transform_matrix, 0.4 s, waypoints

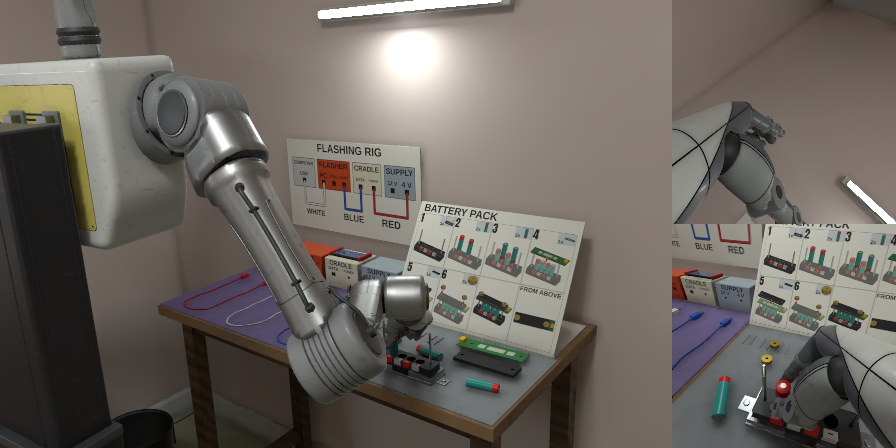R 477 -302 61, 9 50 -86, 99 -11 3, 4, tips 16 36 134, 17 65 135, 7 48 68, -11 46 60. L 514 351 608, 81 -56 17, -47 -80 -36, 104, tips 9 10 133, 25 -112 135, 7 -113 135, -11 -113 131. Base. Camera -581 -920 662, 79 56 -27, 56 -82 -6
right matrix: 0.080 0.993 0.087 0.477 0.858 -0.112 0.502 -0.302 0.508 0.034 -0.861 0.061; gripper: 0.004; thumb: 0.016 0.036 0.134; index: 0.017 0.065 0.135; middle: 0.007 0.048 0.068; ring: -0.011 0.046 0.060
left matrix: -0.341 -0.474 0.812 0.514 -0.214 -0.802 -0.558 0.351 0.915 -0.364 0.172 0.608; gripper: 0.104; thumb: 0.009 0.010 0.133; index: 0.025 -0.112 0.135; middle: 0.007 -0.113 0.135; ring: -0.011 -0.113 0.131
base: 0.000 0.000 0.000

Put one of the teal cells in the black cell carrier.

right matrix: 0.080 0.993 0.086 0.477 0.857 -0.113 0.502 -0.302 0.508 0.034 -0.861 0.060; gripper: 0.007; thumb: 0.016 0.034 0.134; index: 0.017 0.067 0.136
left matrix: -0.342 -0.473 0.812 0.514 -0.215 -0.802 -0.558 0.351 0.915 -0.365 0.172 0.608
